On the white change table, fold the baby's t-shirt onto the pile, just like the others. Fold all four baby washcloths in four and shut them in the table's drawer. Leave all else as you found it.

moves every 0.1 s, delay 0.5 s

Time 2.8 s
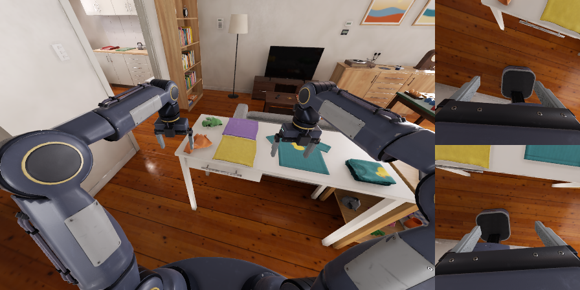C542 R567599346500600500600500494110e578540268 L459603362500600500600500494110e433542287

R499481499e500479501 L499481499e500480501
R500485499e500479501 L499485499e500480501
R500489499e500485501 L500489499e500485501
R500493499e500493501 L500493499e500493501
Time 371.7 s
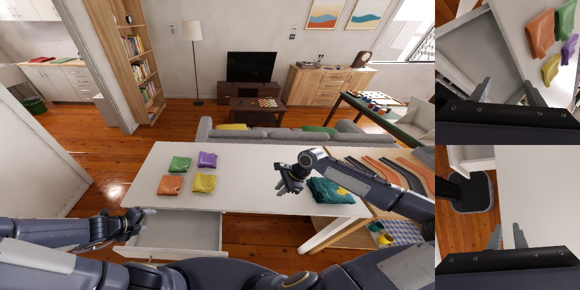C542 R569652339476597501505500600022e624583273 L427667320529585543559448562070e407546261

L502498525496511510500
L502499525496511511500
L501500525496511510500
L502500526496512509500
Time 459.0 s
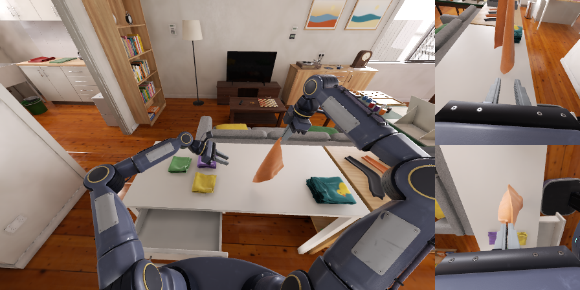C542 R571598370487598515494514401002e598561288 L513634371585553495494499400027e404606323

hold
hold
hold
hold
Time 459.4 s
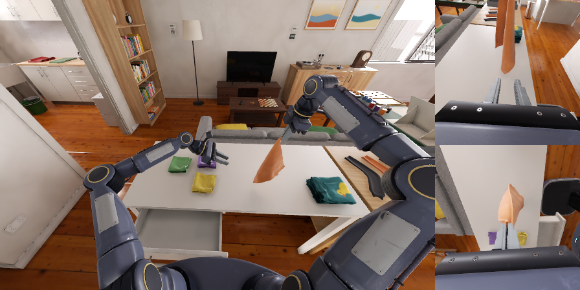C542 R571598370487598515494514401002e598561288 L513634371585553495494499400027e404606323

hold
hold
R500499498500497500500 L503501499500500499500
R500498498500494500500 L506503500500500498500
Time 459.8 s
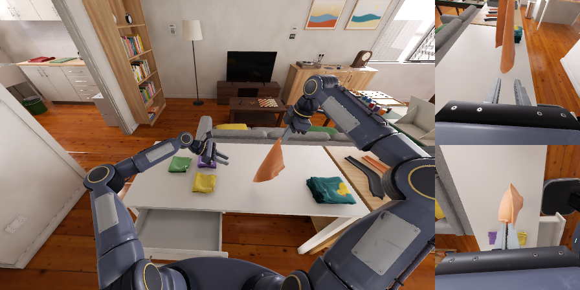C542 R571598370487598515494514401002e598561288 L513634371585553495494499400027e404606323

R500498498501492500500 L510505501500500497500
R499499498501490500500 L512506501500500496503
R499499497500489500500 L513507501501500496500
R500499497500488500500 L513507502500500496500
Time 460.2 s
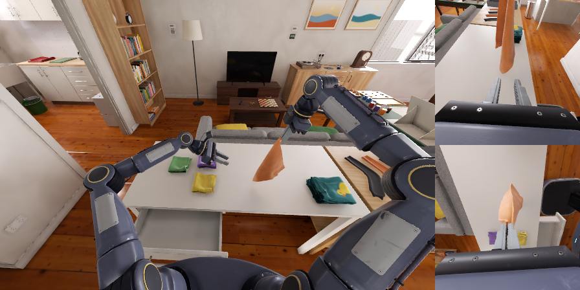C542 R571598370487598514495514401002e598561289 L514635371585552495494499400027e404607324

R500498497501489500500 L513506502500500496500
R500498497500489500500e503507506 L513506502500500496500
R499499497500488500500 L513506502500500496500
R500500498500488501500 L513507502500500496500
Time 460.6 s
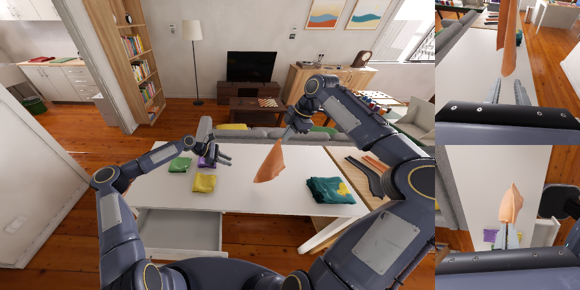C542 R571598370485598513509514401002e598562289 L519638372588548495494500400030e406611326

R500498498500489501500 L513507501500499496503
R499498497500489500500 L513506501500499496500
R499499497500489500500 L513506501500500496500
R500499497501489500500 L512506502500500496504
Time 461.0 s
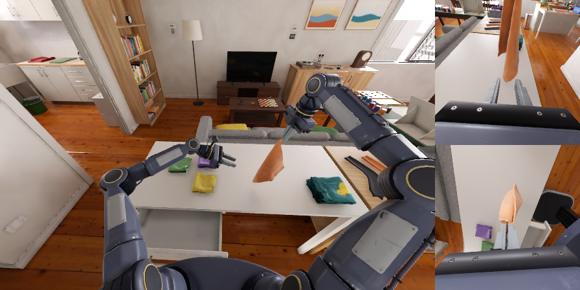C542 R571598369483598510527514405002e600564291 L525641374590543494494500400030e410617328

R500499497501488500500 L512507502500500496500
R499498497500488500500 L513507502500500496500
R499498497500489500500 L513506502500500496500
R499499497500489500500 L512505502500500496500
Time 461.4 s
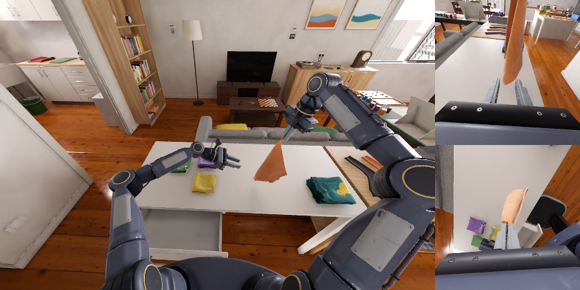C542 R571598369481598507542515410002e600565292 L531644375593537495494500400033e414623330

R500499497500491500500 L510504501500500497500
R499499498500493500500 L508504500500500497500
R499499498500496500500
hold
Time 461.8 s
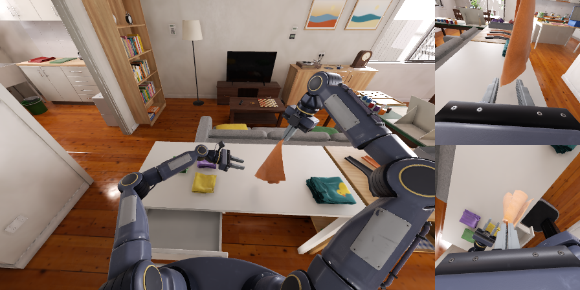C542 R571597368480598504557515419002e599566293 L536647376595531494494500400034e418629331

L499499499
hold
hold
hold
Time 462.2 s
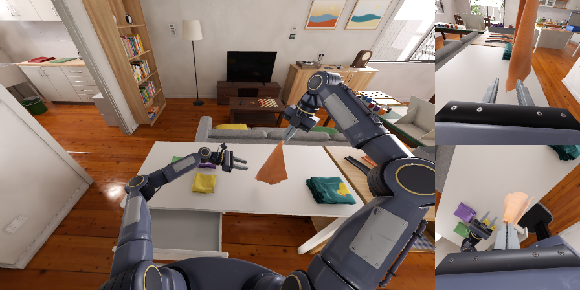C542 R571597367479598502565515425002e599567294 L540649376596527494494500400034e421633332

hold
hold
hold
hold
